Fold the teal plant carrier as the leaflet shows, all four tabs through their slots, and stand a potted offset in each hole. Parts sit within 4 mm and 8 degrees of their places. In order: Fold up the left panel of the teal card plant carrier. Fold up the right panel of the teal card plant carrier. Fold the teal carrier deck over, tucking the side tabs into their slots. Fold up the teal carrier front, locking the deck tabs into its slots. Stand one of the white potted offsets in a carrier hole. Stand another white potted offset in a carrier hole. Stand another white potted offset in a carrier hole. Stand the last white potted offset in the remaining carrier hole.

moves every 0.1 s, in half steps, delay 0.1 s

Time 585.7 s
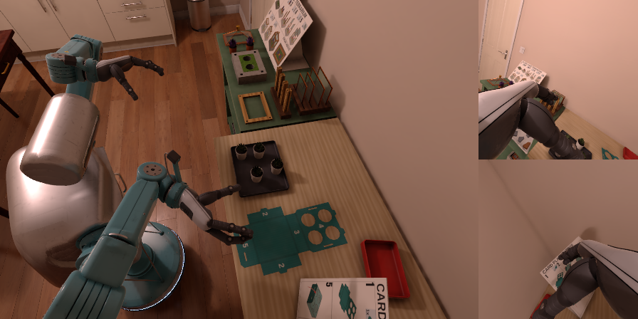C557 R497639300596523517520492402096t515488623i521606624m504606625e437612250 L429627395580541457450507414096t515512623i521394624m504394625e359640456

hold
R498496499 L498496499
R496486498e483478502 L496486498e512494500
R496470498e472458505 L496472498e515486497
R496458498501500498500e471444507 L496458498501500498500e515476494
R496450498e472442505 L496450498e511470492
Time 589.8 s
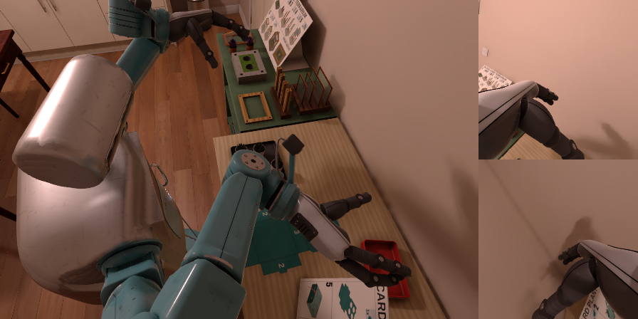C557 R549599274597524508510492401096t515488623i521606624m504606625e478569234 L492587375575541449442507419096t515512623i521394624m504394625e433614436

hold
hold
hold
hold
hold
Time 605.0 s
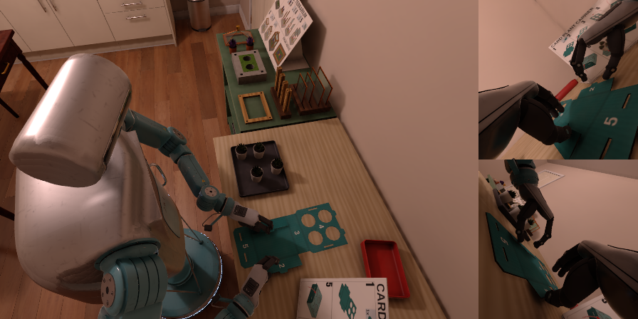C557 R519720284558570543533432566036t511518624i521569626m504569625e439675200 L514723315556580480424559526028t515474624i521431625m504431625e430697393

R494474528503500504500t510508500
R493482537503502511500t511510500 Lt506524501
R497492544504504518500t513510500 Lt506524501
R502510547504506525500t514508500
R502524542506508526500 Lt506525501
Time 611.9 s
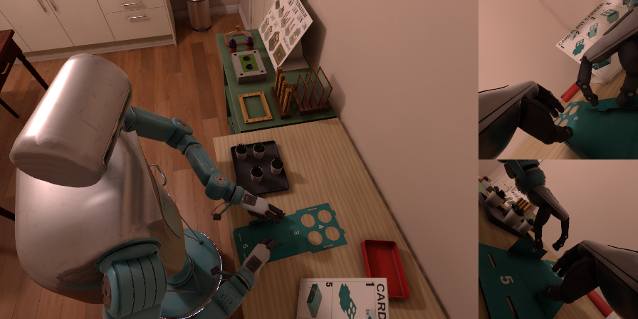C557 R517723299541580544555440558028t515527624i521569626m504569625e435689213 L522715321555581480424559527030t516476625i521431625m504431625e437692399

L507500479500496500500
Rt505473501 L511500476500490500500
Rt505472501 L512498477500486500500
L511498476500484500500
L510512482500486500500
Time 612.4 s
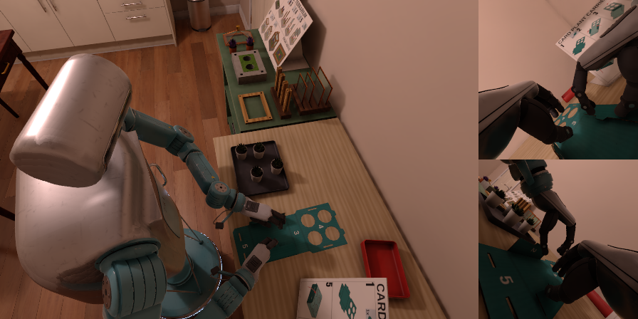C557 R517723299541580544555440558028t515526624i521569626m504569625e435689213 L525715315557581485422559520030t516476625i521431625m504431625e438694389

Rt505472500 L505538491
L503552499
L500552500e489508492
R495508497 L500536500
R494484494
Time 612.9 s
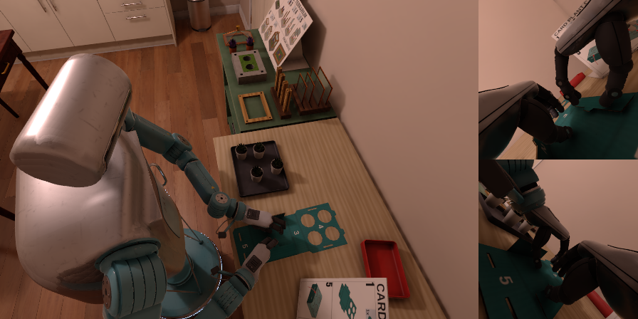C557 R517723299541580544555440558029t515525624i521569626m504569625e435689213 L525724314557581487421559518027t516474624i521431625m504431625e436697385

R496464495 Lt500503500
R497452501t502485500 Lt500506500
R510456510t500499500
R529476518t498510501 Lt500508501
R545498518t498518501 Lt499508502
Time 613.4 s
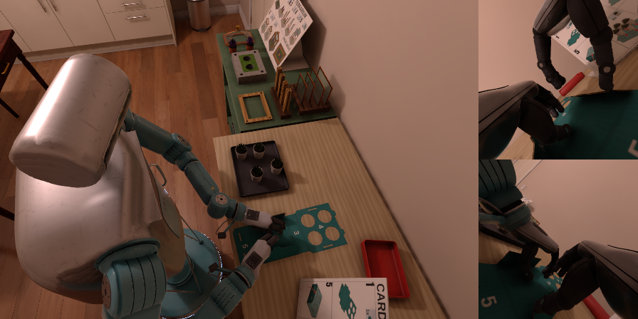C557 R518713300540581543556441559054t519501625i521569626m504569625e435689213 L525725314557581487421559518025t515471623i521431625m504431625e436697385

R549512511t497519500e540520519 Lt499509502
R540514494t497515499e530504503 Lt499510502
R524508472t498509499e520482477
R513502468e513476468 Lt499511502
R505500482e505486482
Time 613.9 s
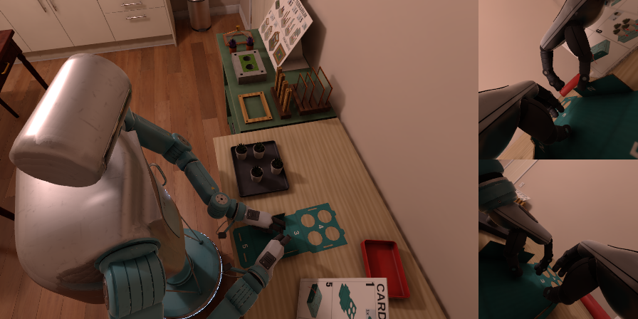C557 R527715298540581543555441559031t515523625i521569626m504569625e444691214 L525724314557581487421559518026t515472624i521431625m504431625e436697385

Re500496496 Lt500512502
hold
L499512502t500512502
Lt499513502
R501500498
R502502496 Lt499514502
R502502496 Lt499515501
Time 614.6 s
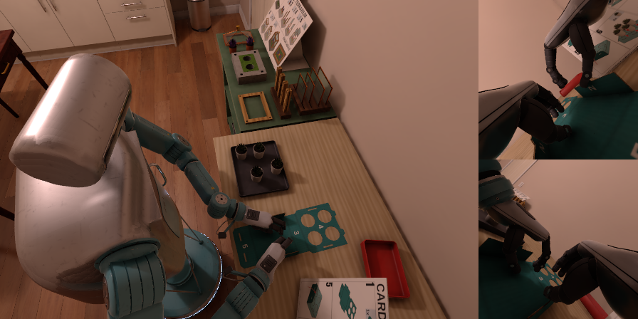C557 R527715297540581543555441559030t515524625i521569626m504569625e444689211 L525724314558581487421559518027t515473624i521431625m504431625e436697385

R500502500
R498500508 Lt500516501
R499500518502502501500
R519496519509510505500 Lt500516501
R541494518516516509500
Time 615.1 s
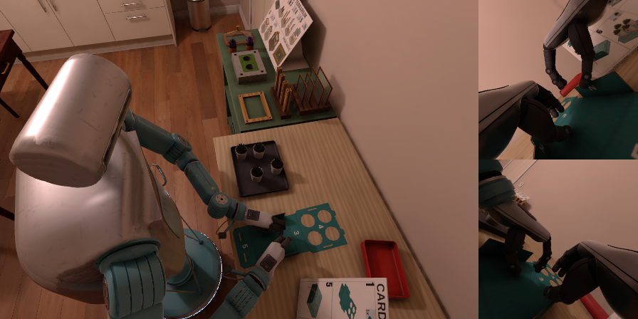C557 R527715299541580543557441557030t515524625i521569626m504569625e443692215 L525724314558581487421559518027t515474624i521431625m504431625e436697385

R555494516519520511500 Lt500517501
R561496517521520511500
R569496519520518509500 Lt500517502
R577500521517516507500
R584506521511512506500 Lt499518502
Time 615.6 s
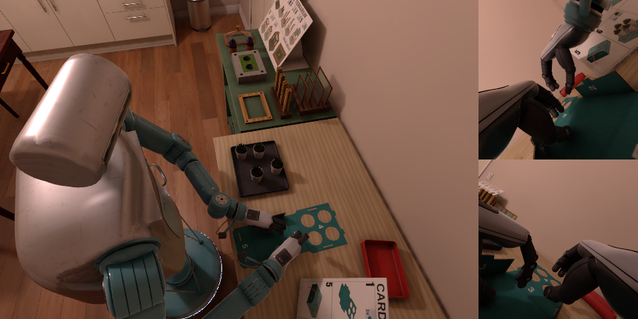C557 R543713304541576550570438536030t515524625i521569626m504569625e450702231 L525724314558581487421559517028t515474624i521431625m504431625e436697385

R586512522505506503500
R589514521502502501500
R583518518
R558530511 Lt500519501
R528544506
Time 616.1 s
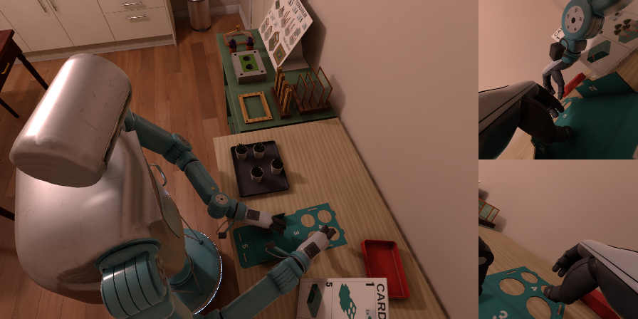C557 R565717310541575552572438531030t515524625i521569626m504569625e469701238 L525724314558581487421559517028t515475624i521431625m504431625e436697385

R512542502
R510530503
R512516502
R517506502
R517502502 Lt499519501
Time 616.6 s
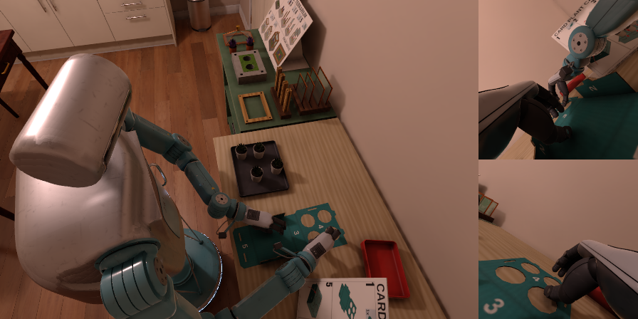C557 R569724310542575552572438531029t516526624i521569626m504569625e473699238 L525724314558580487421559517028t515475624i521431625m504431625e436697385

R514498503t499498500 Lt499520501
R508490502502500496500
R504480502503500490500t497501500
R495460497506500485500t497504499
R487446495509502480500
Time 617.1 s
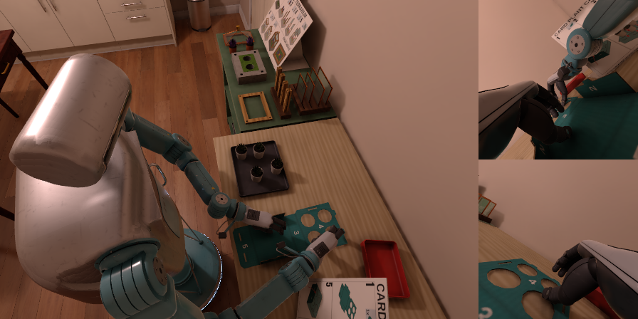C557 R570722311543573552571437531034t516520625i521569626m504569625e474699238 L526724314558580486421559517029t515475624i521431625m504431625e436697385

R479442493510502478500t497507499
R473442492511500476500
R466444491511500476500t498508499 Lt500520501
R461448488511500476500
R457458488510500478500t500504499
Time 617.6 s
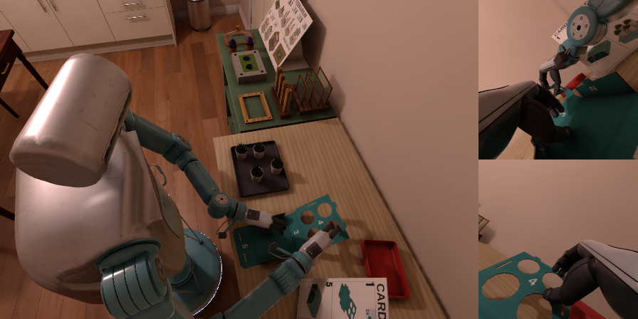C557 R565708309556560557558422524031t514523625i521569626m504569625e466700234 L525724314558580486421559517029t515475624i521431625m504431625e436697385

R457470488509500480500t502499500
R460492490506500485500t502497501
R467510493t501495501i500503500m500502501
R483506498496502507500t500490500i500508500m500508500
R496490503490504522500t500492500
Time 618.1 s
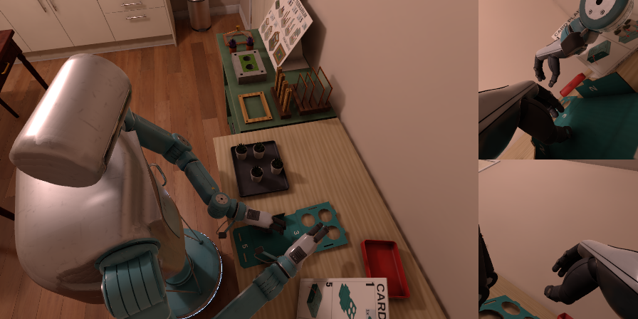C557 R554702307564548560546414520030t515524625i521570626m504570625e457700229 L525724314558580486421559517029t515475624i521431625m504431625e436697385

R501484503485504531500
R504484502485504533500m500502500e487528575
R507486504486506534500e503522574
R511488506487506532500e526512557
R516492509485506533500e549502536
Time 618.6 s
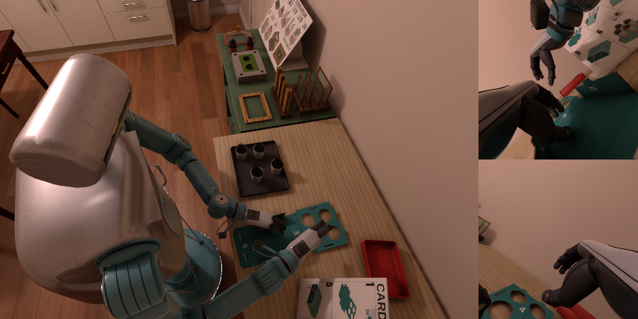C557 R554700307550570550569432526046t515516625i521577626m504577625e455706246 L526724314558580487421559517029t515475624i521431625m504431625e436697385

R521494511485508533500e561496533 Lt499520500
R526496514485508533500e568492539
R529500518485506533500
R534502521485506533500 L496514503t499519501
R537504525485506531500e583472532
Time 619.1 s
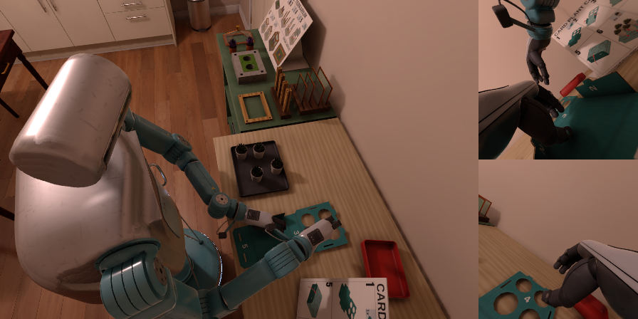C557 R560699310529588537586459529046t515516625i521577626m504577625e472703256 L526724314558580487421559517029t515476623i521431625m504431625e436697384

R540506526485506531500e587462520
R544510524485506533500e585456528
R547510526485506533500 Lt499518502
R546512529485506531500
R546512529485506531500
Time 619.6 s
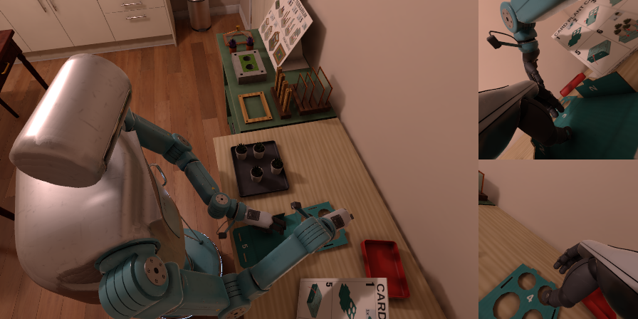C557 R570702316504597524596490528046t515516625i521577626m504577625e493692265 L526724314558580487421559517029t515476624i521431625m504431625e436697385

R546516529485504531500e568436539 Lt499518501
R543526526487504527500e560434528 Lt499518501
R536536517489506524500e546442520
R522528510e525464513
R509512505498502504500e507488504
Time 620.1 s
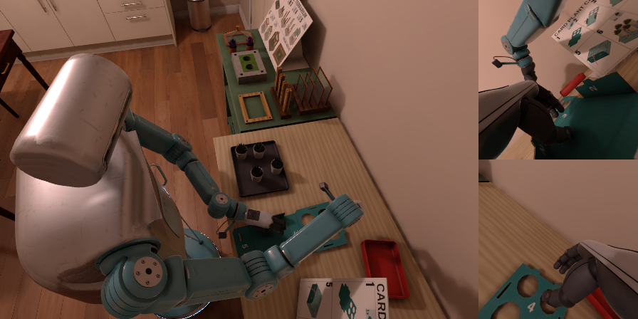C557 R579707322481597514596516523046t515516625i521577626m504577625e506679273 L526724314558580487421559517029t515475624i521431625m504431625e436697385

Lt499517501
R500502500
hold
hold
R507538504491498504500
